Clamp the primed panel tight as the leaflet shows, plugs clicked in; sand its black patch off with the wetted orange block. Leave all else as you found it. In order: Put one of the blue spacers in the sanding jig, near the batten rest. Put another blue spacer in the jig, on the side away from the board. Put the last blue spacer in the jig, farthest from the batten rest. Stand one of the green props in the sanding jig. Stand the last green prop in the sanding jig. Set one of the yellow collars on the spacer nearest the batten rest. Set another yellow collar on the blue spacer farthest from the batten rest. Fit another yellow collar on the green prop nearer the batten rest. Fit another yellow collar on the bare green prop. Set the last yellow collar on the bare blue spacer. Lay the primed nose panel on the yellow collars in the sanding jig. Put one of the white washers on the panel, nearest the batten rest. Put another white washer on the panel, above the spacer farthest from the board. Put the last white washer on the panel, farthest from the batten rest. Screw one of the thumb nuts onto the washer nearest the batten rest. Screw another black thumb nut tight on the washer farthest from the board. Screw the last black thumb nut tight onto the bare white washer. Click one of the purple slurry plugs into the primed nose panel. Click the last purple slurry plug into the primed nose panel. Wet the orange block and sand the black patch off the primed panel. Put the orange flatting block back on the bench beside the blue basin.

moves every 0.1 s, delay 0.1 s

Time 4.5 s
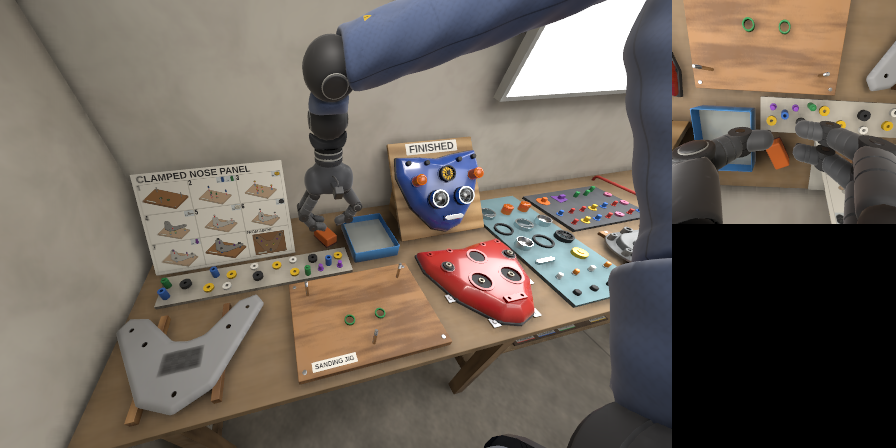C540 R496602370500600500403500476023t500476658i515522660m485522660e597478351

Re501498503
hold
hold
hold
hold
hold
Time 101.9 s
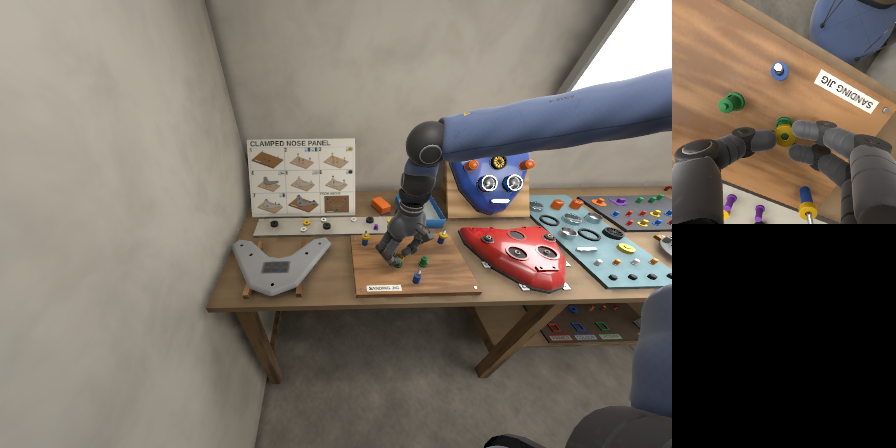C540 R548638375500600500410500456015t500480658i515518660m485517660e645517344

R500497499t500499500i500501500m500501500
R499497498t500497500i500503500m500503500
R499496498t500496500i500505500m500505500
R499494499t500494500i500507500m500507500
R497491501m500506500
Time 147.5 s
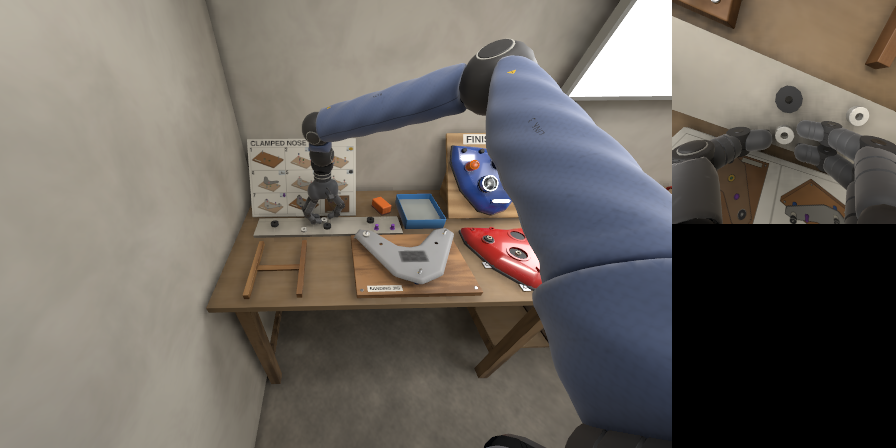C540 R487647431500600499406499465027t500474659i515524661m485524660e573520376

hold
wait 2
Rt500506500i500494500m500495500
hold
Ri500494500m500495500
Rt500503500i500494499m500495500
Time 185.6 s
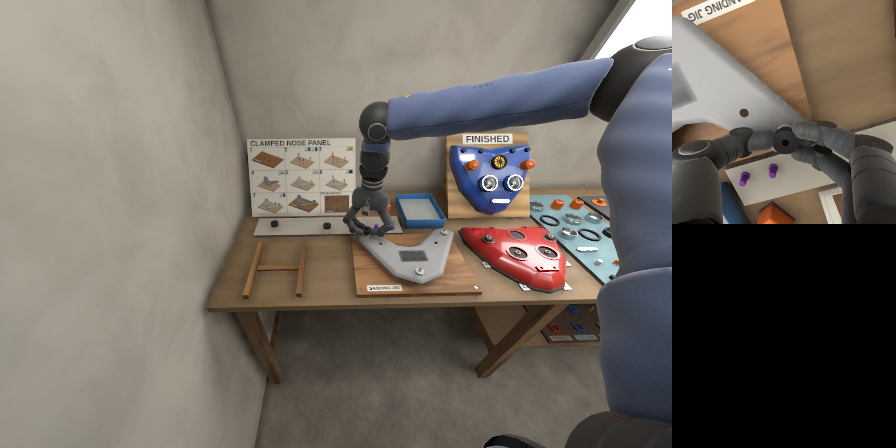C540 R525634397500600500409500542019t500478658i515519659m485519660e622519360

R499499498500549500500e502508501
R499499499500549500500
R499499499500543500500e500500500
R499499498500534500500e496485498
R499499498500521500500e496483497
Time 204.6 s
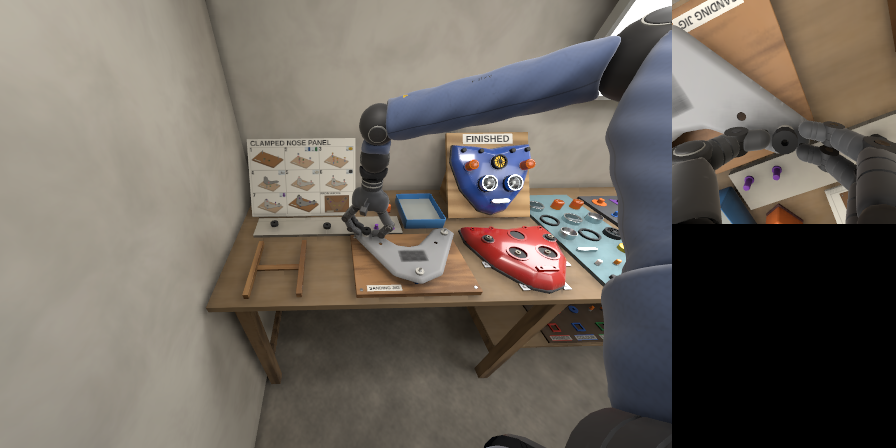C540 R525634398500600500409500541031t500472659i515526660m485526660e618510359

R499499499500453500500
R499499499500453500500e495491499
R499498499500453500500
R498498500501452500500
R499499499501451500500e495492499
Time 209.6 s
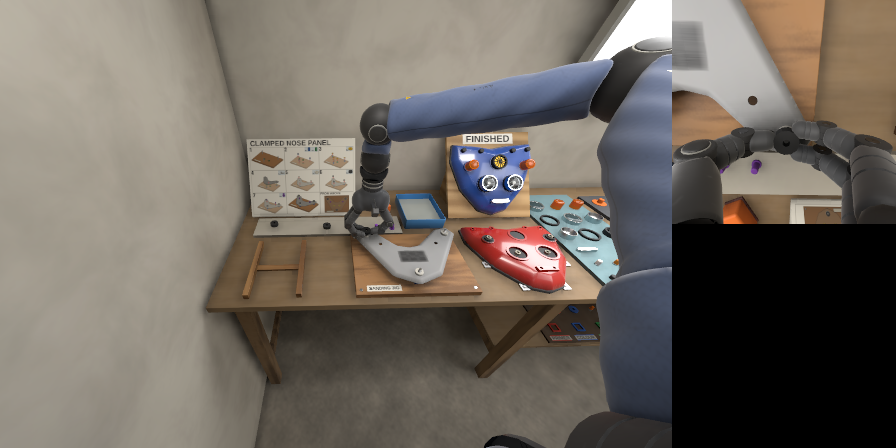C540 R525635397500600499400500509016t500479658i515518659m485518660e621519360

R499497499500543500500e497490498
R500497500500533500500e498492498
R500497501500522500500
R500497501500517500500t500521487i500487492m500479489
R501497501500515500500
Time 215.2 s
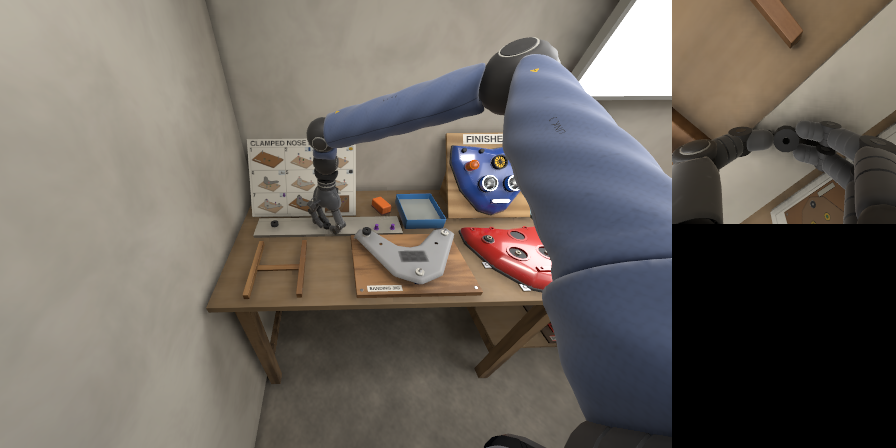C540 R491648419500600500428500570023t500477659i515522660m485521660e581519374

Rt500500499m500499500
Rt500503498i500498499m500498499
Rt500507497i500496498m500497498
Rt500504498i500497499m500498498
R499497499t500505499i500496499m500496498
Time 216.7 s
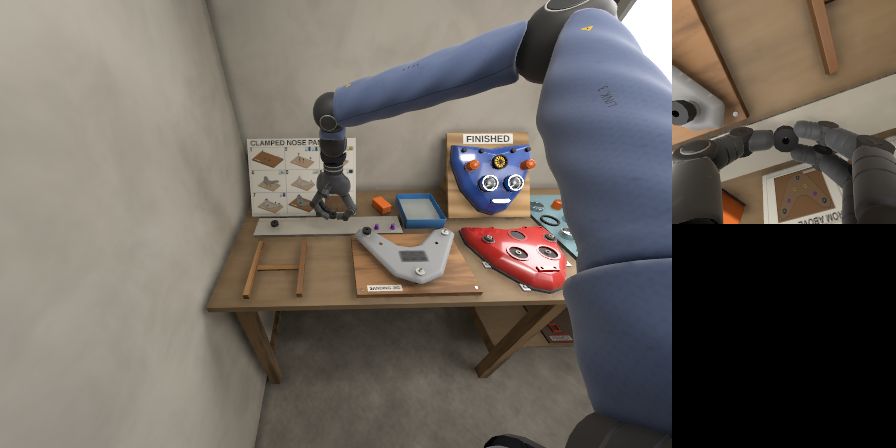C540 R497631414500600500407500536019t500478658i515520660m485519660e590503367

R523496477499451499500i500494497e519484486
R521496478500451499500e518485486
R521495478500451499500e517485486
R520496479500451499500e516487487
R520497480499451499500e516488487
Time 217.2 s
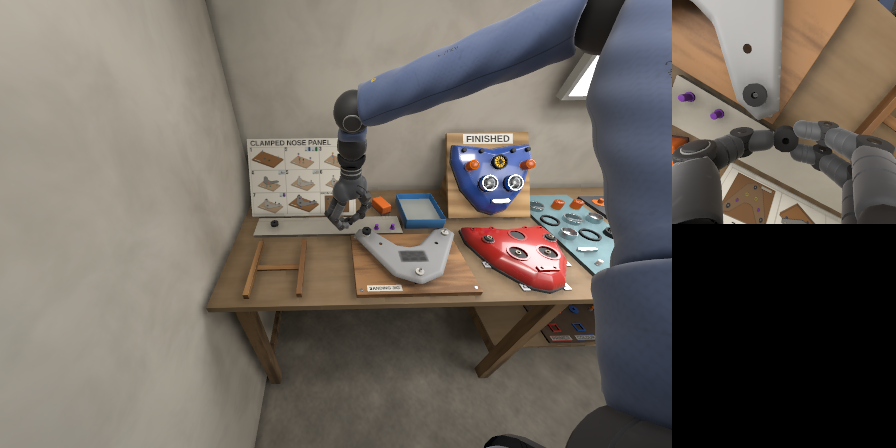C540 R511627401501600501420501440019t500478658i515520660m485519660e601493359

R519497480499451499500e515489487
R519496481500451499500e516489486
R518496481500451500500e515489486
R518496481499452500500e515490486
R518497480500452499500e515491486
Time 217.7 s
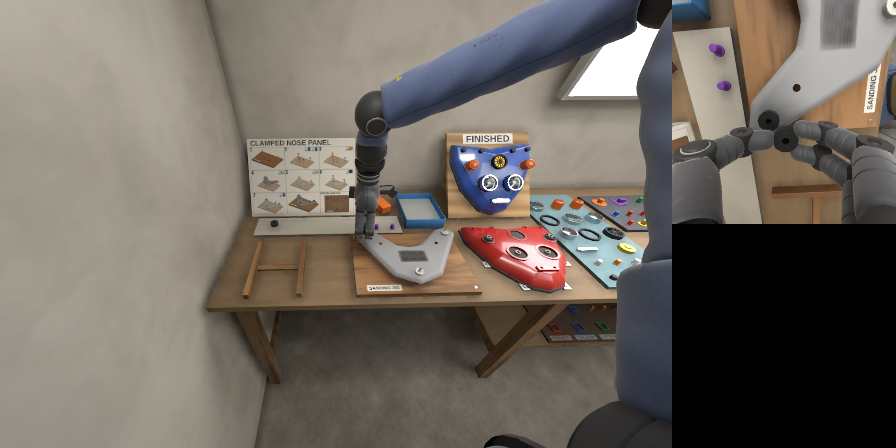C540 R522626391500600501500501400019t500478658i515520660m485519660e609486351

R519497480500451499500e515492486
R518496481500451499500e516492486
R518496481500452499500e516493486
R519497481499453499500e516493485
R519497480499453499500e517494484
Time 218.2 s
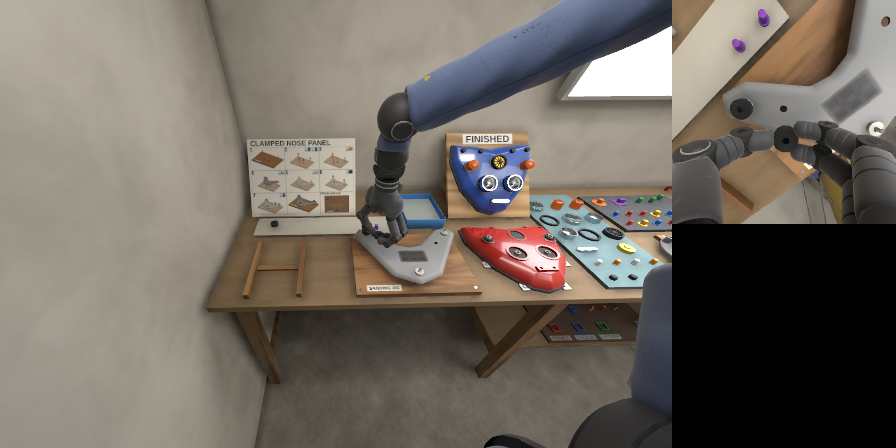C540 R532625381500600501579501438019t500478658i515520660m485519660e617480343

R519496480499454500500e526504486
R519496479500454500500e543528491
R521497479500455499500e551546495
R523498478499456499500e549549493
R524498476499456499500e541535487
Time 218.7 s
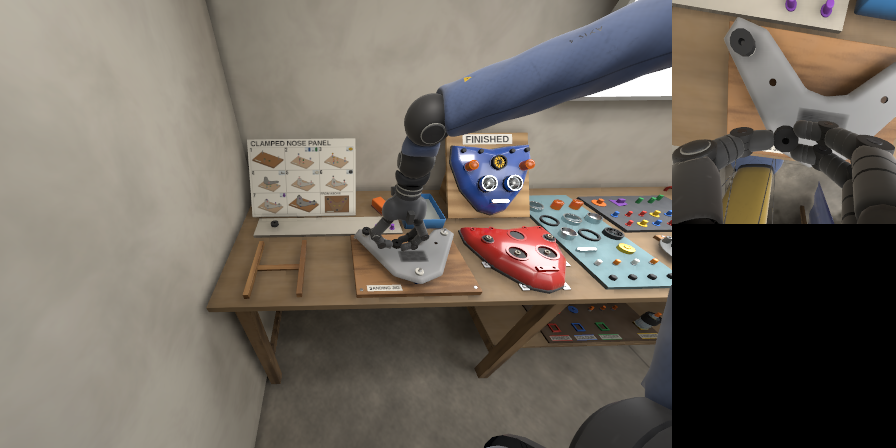C540 R544624371499600501598500520019t500478658i515520660m485519660e635488336

R523501475500459499500e537532485
R522504476500464499500e534528484
R518509481499472499500
R512512487499480499500
R506512492499489499500
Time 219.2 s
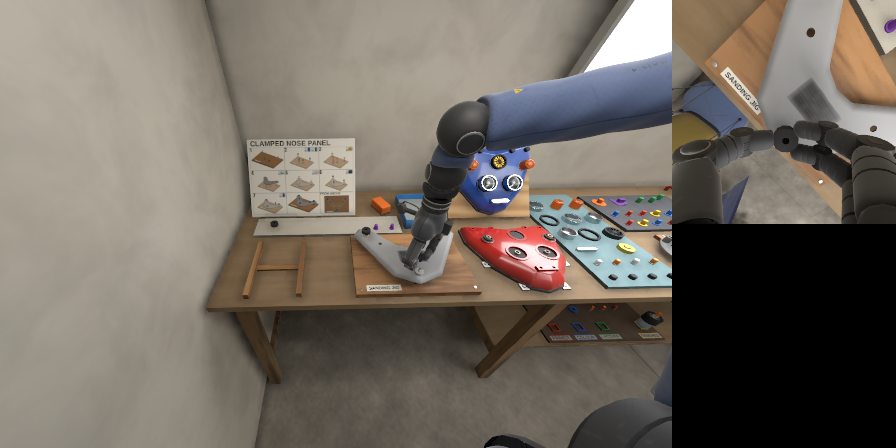C540 R556626360500600500562500579019t500478658i515520660m485519660e653504329

R502508496500495500500
R500503498
hold
hold
hold
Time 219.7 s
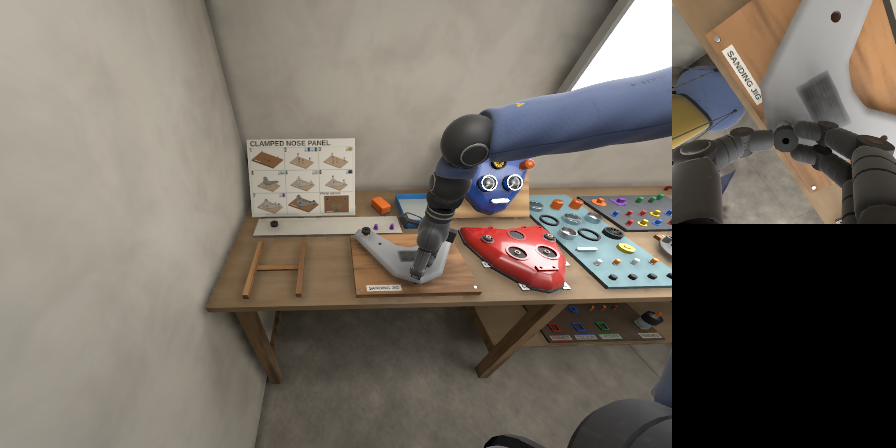C540 R558630358500600500553500585019t500478658i515520660m485519660e655507329

R499499499
R499500500
R499502500
R499503499
R499504499
R499504499
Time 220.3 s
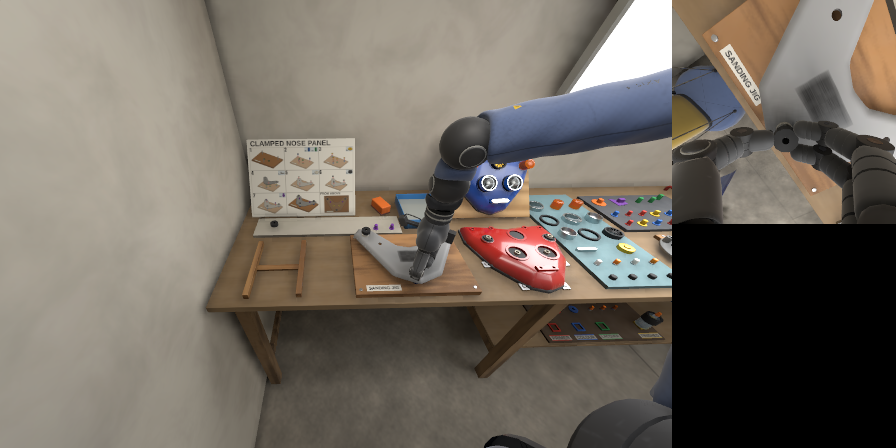C540 R558632358500600499553501585019t500478658i515520660m485519660e655507329

R499504499
hold
hold
R498499499500504499500m500494497
R498499499500510499500i500494498m500493497
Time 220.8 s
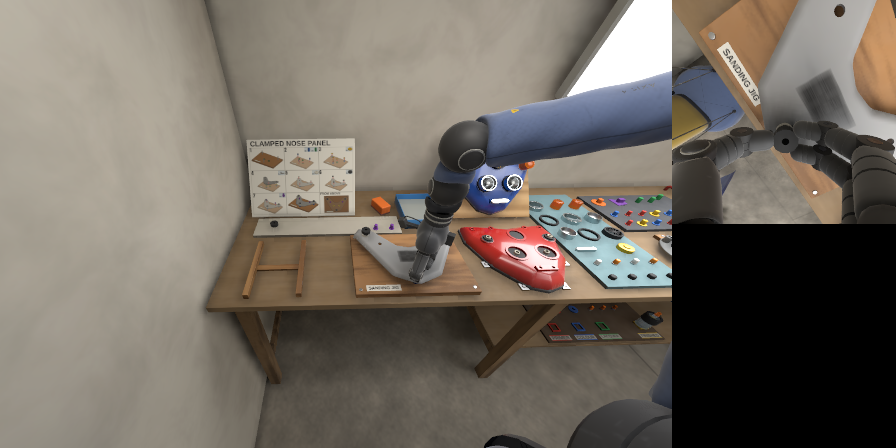C540 R558633358500600500553500585018t500478658i515519659m485519660e655508330

R498499500500518500500e501501499
R498499500500527500500
R498499500500537500500
R498499500500545500500e502504499
R498499500500548500500
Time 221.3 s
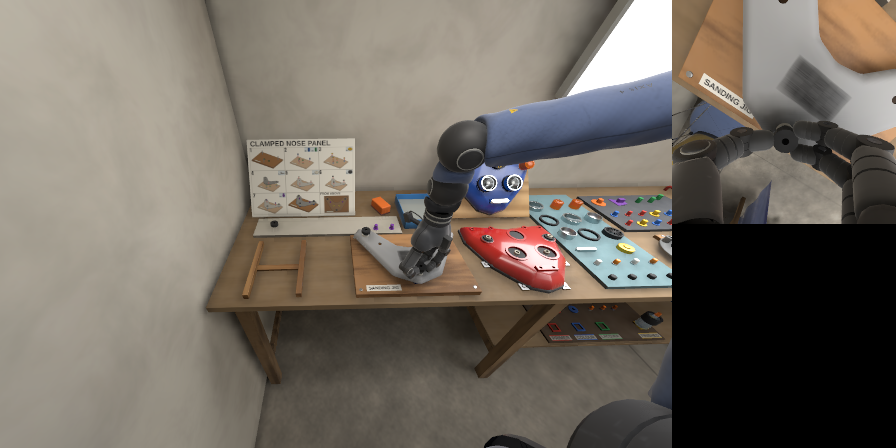C540 R558633358500600500587500550018t500478658i515519659m485518660e654509331

R498499501500548500500e503503499
R499499501500548500500
R499499501500549500500e502503499
R499499501500549500500
R499499501500549500500
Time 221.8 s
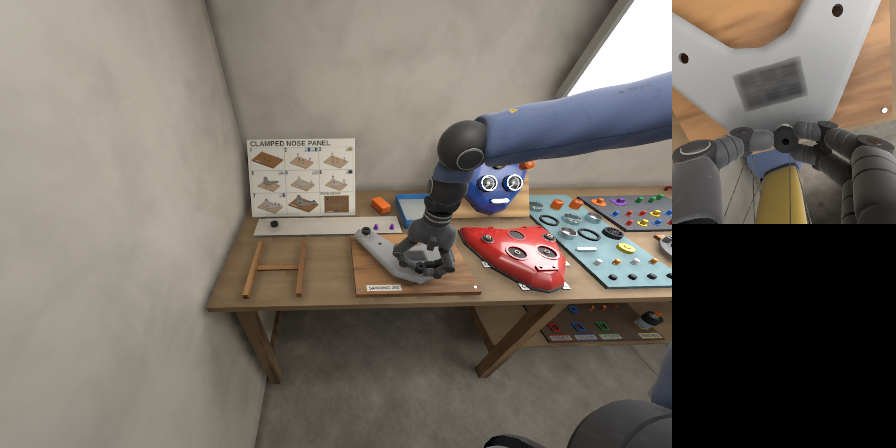C540 R558633359500600500593500463018t500478658i515519659m485519660e655509331

R499499500500549500500e502504499
R500499500500549499500
R500499500500548499500e502504500
R500499500500548500500
R500499500500549500500e504504498
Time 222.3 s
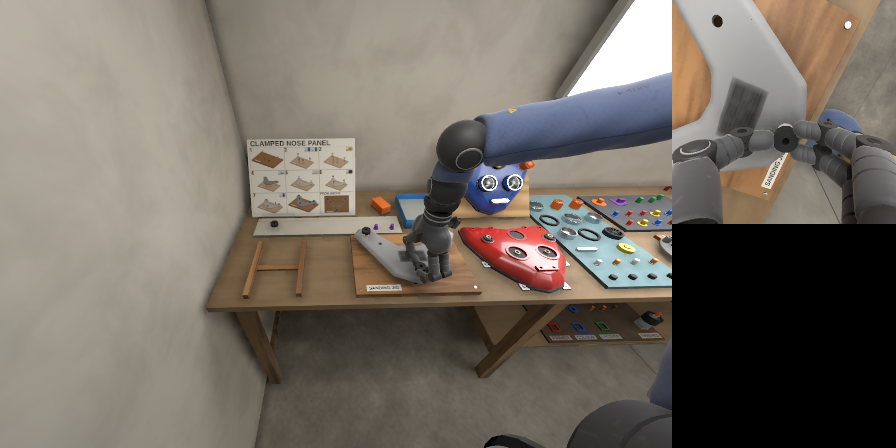C540 R558633359501600500528500404018t500478658i515520659m485518660e655510331

R500499499500549500500
R500499499500549500500e504504498
R500499499500548500500
R500499499500548500500e504504497
R500499499500548500500
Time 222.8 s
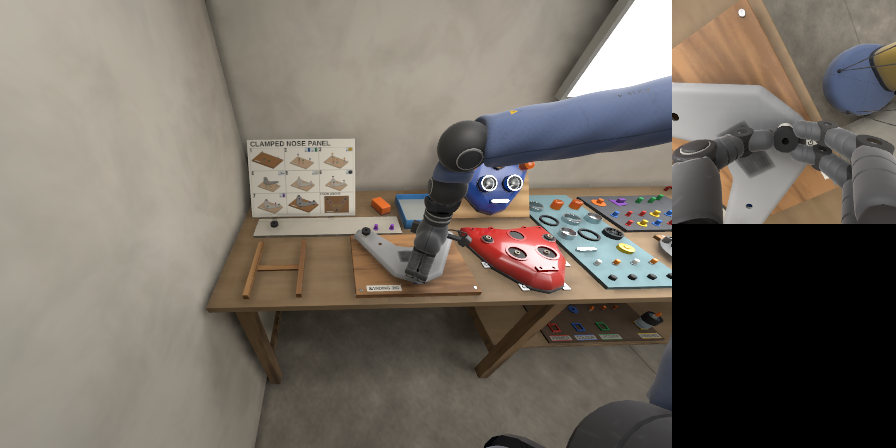C540 R559633359500600500441500419018t500478658i515519659m485518660e655511331

R500499498500548500500e503505498
R500499498500548500500
R499499498500548500500e503503498
R499499498500548500500
R499499498500548500500e503503498
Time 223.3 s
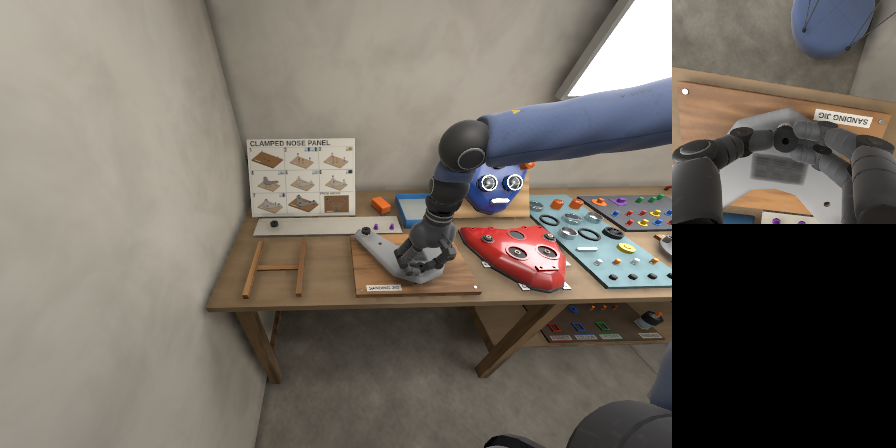C540 R559633359500600499400500496018t500478658i515519659m485518660e656512330

R499499498500549500500
R498499498500548499500
R498499498500548500500e502504499
R498499498501548500500
R498499498501548500500e501503499
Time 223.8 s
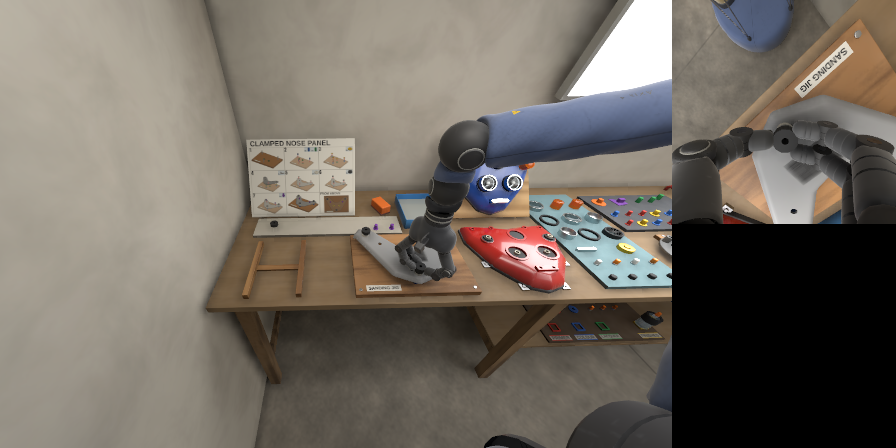C540 R559633358500600500435500576018t500478658i515519659m485518660e656513330

R498499498500544500500
R498499499500536500500
R498499499500524500500
R498499499500511500500
Re501498498
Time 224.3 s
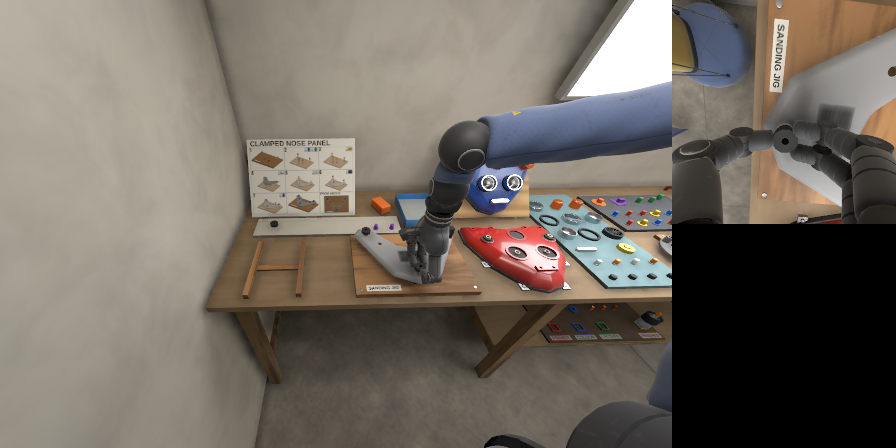C540 R558633358500600500492500600018t500478658i515519659m485518660e657514331

hold
hold
hold
R499499499500500500500
hold
hold
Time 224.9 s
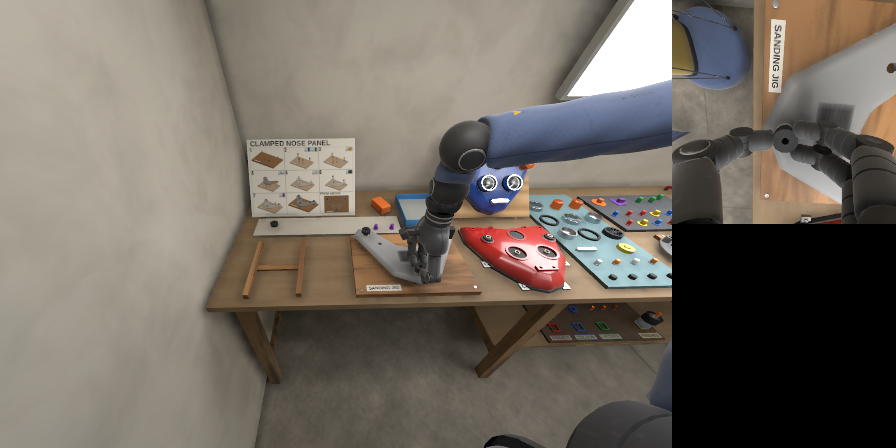C540 R559633358500600500495500600018t500478658i515519659m485518660e657513330

hold
R499499499500500500500
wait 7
R498499499500498500500i500496499m500494497
R498499499500495499500t500503499i500498500m500497499
R498499499500489499500t500499500i500501500m500501500
R498499499500481500500t500498500i500502500m500502500
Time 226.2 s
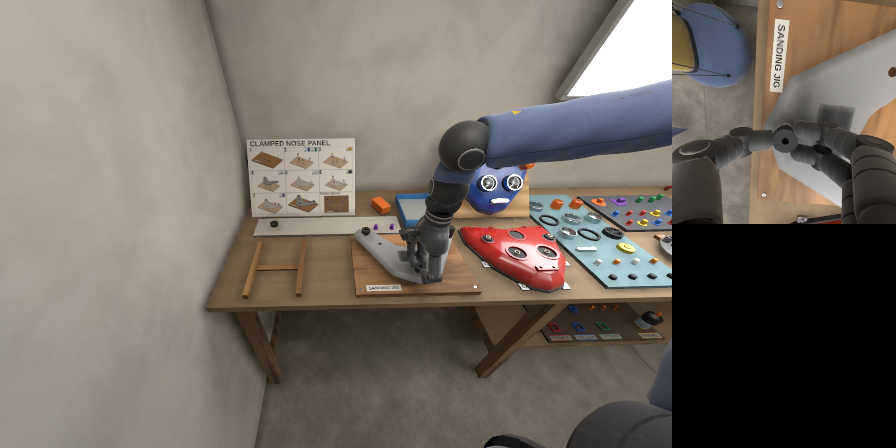C540 R558633358500600499490501599019t500477659i515520660m485518660e656513331

R499499499500468500500t500497500i500503500m500503500e502501498
R500499499501458500500t500496500i500504500m500504500
R499499499501453500500t500496500i500504500m500506500e503500497
R500499499500452500500t500498500
R500499500500452499500i500502500
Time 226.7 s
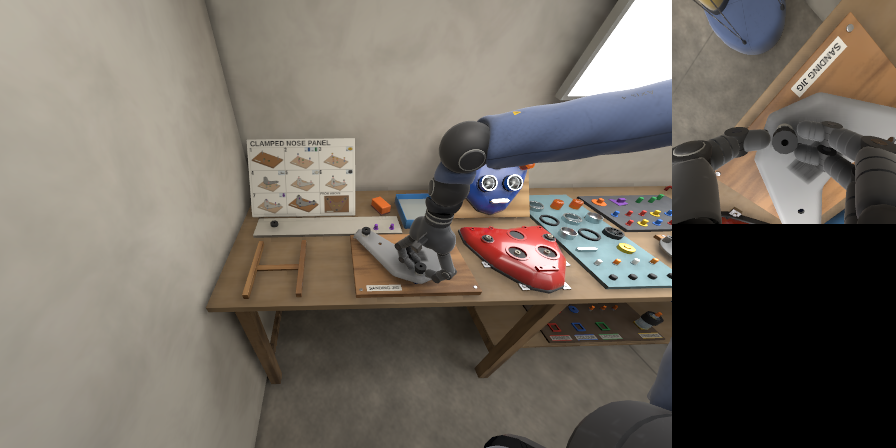C540 R559633358500600500435500576029t500473659i515524660m485523660e656513330

R500499500500452499500m500501500e502500499
R499499499500452500500t500501500
R499498499500453500500e502500498
R499498500500453500500
R499498500500452500500e502500498
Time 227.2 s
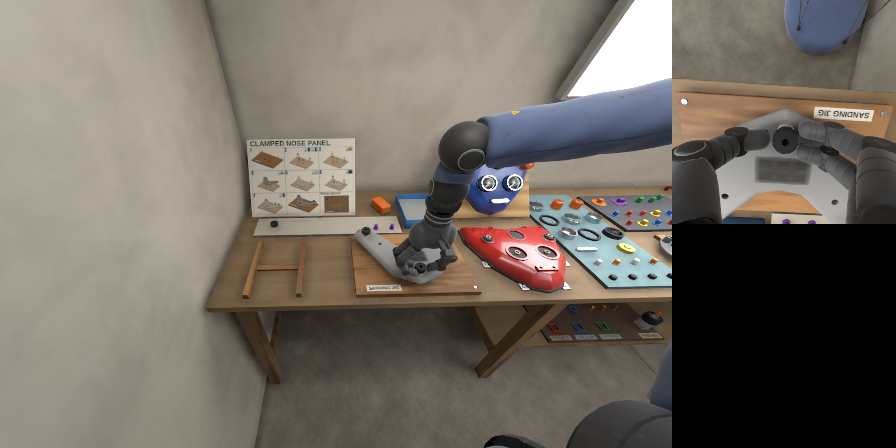C540 R559633358500600500401500487031t500472659i515526660m485526660e656512330

R499499499500452500500
R498499499501452500500e500501499
R498499500501453500500
R499498500500453500500e501499498
R499498499500452500500
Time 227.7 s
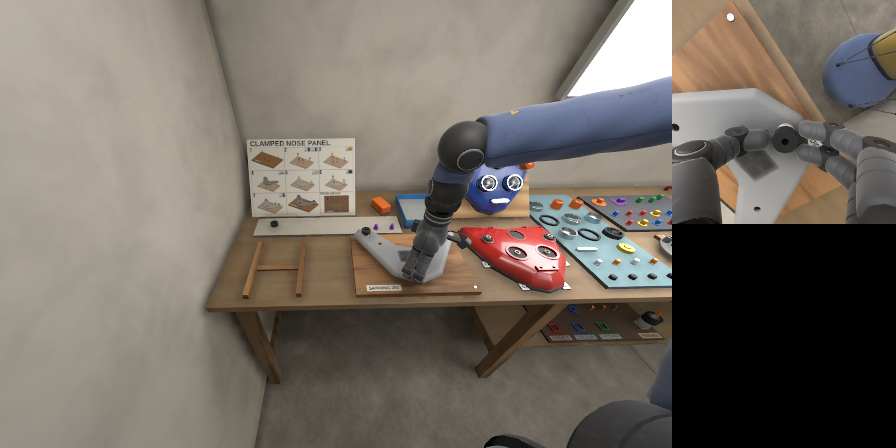C540 R558633359500600500441500419031t500473659i515526660m485526660e656511331

R498498499500452500500e501500499
R499499499500453500500
R499499499500452500500e501500499
R499499498500452500500
R498498498501452500500e500500499
